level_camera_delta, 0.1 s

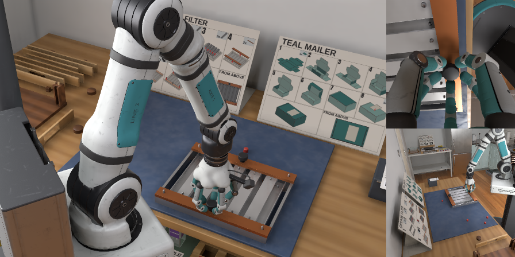R 88 964 979, 0 100 0, -100 0 -7, 34, tips 0 -25 146, 23 -7 146, 15 20 147, -15 20 146, -23 -8 146. Base. Camera 1833, 2 59 81, 100 -4 0

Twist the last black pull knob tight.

R500500500500451500499t500500500i500500500m500500500r500500501l500500500 B500500500
